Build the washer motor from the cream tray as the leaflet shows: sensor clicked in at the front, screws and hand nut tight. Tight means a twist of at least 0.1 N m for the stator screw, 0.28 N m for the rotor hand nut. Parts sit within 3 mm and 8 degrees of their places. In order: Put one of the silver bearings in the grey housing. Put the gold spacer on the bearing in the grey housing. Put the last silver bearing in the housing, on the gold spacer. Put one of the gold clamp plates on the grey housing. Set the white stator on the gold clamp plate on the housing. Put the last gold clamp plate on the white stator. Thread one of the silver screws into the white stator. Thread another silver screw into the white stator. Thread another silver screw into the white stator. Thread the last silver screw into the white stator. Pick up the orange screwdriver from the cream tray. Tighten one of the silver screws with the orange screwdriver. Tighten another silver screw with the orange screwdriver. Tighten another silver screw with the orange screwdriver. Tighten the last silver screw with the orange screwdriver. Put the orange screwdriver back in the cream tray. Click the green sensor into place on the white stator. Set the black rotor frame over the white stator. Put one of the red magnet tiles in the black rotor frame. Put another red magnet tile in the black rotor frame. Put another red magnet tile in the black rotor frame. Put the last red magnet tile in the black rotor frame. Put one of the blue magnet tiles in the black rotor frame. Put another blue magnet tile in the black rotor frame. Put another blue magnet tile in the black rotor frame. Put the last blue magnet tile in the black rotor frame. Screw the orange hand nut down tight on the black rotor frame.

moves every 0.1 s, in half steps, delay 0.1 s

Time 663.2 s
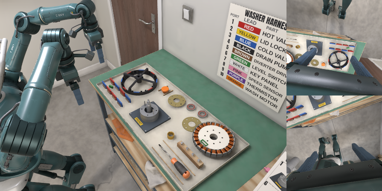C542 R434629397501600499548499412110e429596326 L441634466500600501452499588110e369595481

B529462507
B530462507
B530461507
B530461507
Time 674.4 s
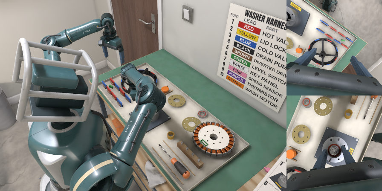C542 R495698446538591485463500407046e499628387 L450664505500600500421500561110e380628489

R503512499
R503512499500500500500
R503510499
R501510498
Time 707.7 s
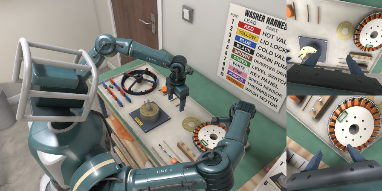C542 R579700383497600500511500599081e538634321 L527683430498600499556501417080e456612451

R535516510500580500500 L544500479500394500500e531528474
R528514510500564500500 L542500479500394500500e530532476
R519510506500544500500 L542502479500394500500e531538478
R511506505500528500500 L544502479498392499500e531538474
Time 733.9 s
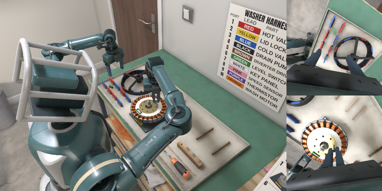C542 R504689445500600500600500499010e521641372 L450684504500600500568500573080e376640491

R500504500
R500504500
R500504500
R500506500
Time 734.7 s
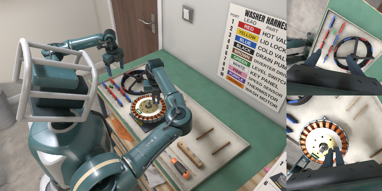C542 R505691445500600500600500499010e522642372 L450684504500600500568500573080e376640491

R500512500
R500510500
R500510500
R500510500
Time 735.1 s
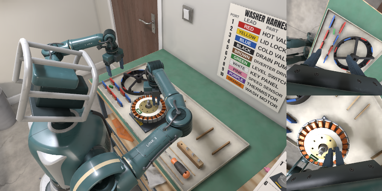C542 R504693445500600500600500499010e522644372 L450684504500600500568500573080e376640491

R500510500
R500508500
R500506500
R500506500
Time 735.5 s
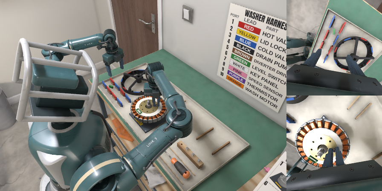C542 R504695445500600500600500499010e522645372 L450684504500600500568500573080e376640491

R500506500
R500504500
R500504500
R501504498
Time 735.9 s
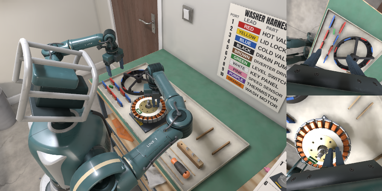C542 R504697445499600500600501499010e522645372 L450684504500600500568500573080e376640491

R501506498501500498500
hold
R500500500
hold
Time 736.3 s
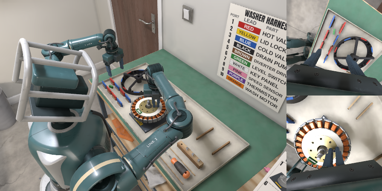C542 R504697445500600500600500499010e522645372 L450684504500600500568500573080e376640491

hold
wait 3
R503500499498548499500
R503500499498596499500
R503500497498618499500
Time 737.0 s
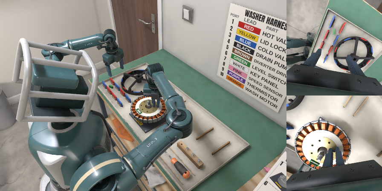C542 R504697445500600500597500476010e522645372 L450684504500600500568500573080e376640491

R503500497500620500500
R503500497498620499500
R503500497498620499500
R503500497498620499500
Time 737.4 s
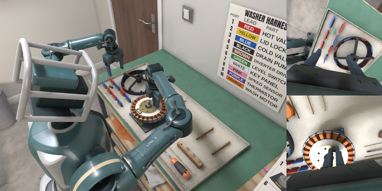C542 R504697445501600500543500410010e522644372 L450684504500600500568500573080e376640491

R503500497498618499500
R504500495498620499500
R502500494498620499500
R502500494497620501500
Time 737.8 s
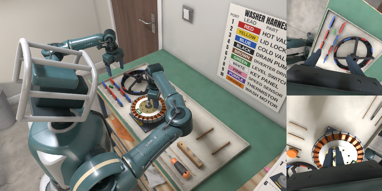C542 R504697444500600500458500409010e522643372 L450684504500600500568500573080e376640491

R502500494497620501500
R502500496497620501500
R502500496498620499500
R502500496496620498500e496484500
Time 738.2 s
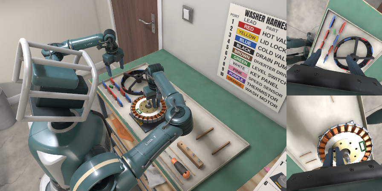C542 R504697444500600500403500474010e522641371 L450684504500600500568500573080e376640491

R500500496497620501500
R500500496497620501500
R500500496497620501500
R499500497497620501500
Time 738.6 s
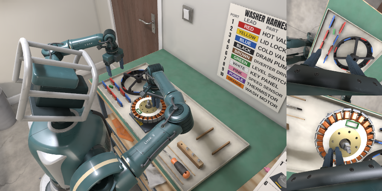C542 R504697444500600500418499558010e521638371 L450684504500600500568500573080e376639491

R501500498497620501500
R501500498497618501500e491478501
R501500498497618501500
R501500498496620498500
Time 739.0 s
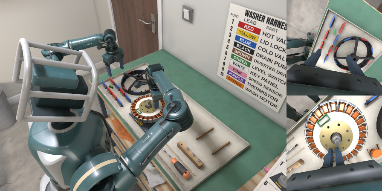C542 R504697444499600501492499600010e520635371 L450684504500600500568500573080e376640491

R501500498496620498500
R501500498497618501500
R503500499497612501500
R503500499498570499500
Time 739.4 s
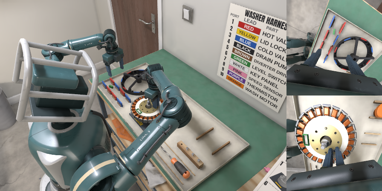C542 R504697445500600501571500570010e518631372 L450684504500600500568500573080e376640491

R503500499498528499500
hold
R501500498500500500500
hold
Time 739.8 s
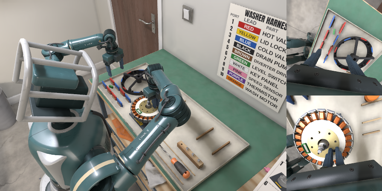C542 R504697445500600500585500553010e517630372 L450684504500600500568500573080e376640491

hold
R501500498500498500510
R501500498500498500508
hold
hold
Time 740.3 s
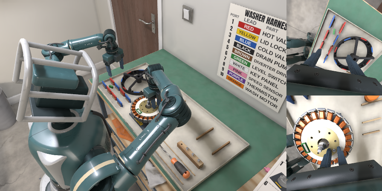C542 R504697444500600500585500553018e518630372 L450684504500600500568500573080e376640491

R500502500500492500500
R500502500500450500500
R500500500500406500500
R500500500500384500500
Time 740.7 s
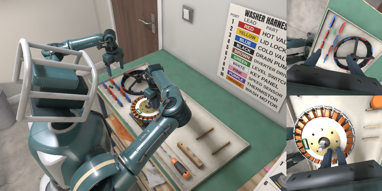C542 R504697444500600500569500572018e518630372 L450684504500600500568500573080e376640491

R500500500501382498500
R498500499503380499500
R498500499502380501500
R501500498500380500500
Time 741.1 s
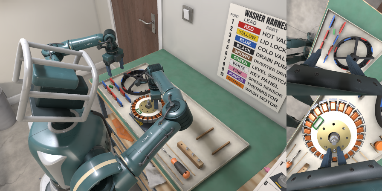C542 R504697444500600500489500599018e520634372 L450684504500600500568500573080e376640491

R501500498501380498500
R500500500503380499500
R500500500501380498500
R500500500500382500500
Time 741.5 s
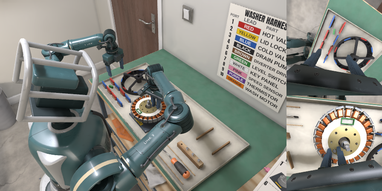C542 R504697444500600500416500554018e521638371 L450684504500600500568500573080e376640491

R500500500500382500500
R502500501502380501500
R502500501503380499500
R500502500501380498500
